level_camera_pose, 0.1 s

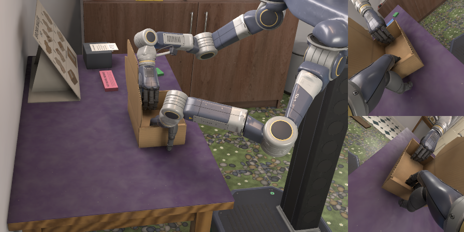R -26 844 1502, 0 100 0, 19 0 -98, 36, tips 15 19 124, 20 70 125, 5 69 125, -13 72 122, -28 71 110. L 37 858 1267, 2 100 -1, 25 -1 -97, 44, tips 14 -25 124, 20 -85 125, 4 -82 125, -13 -80 122, -27 -80 109. Base. Camera 876, 3 51 86, 100 -7 0
R494711626500600500519500402036t500500500i500500500m500500500r500500500l500500500 L509715567502600499525499403044t500500500i500500500m500500500r500500500l500500500 B500500500

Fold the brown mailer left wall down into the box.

R493711626500600500519500402040i501504500m499505500r500503500l500505499 L509715567502600499525499403055t501505500i501493500m499494501r500505500l500504500
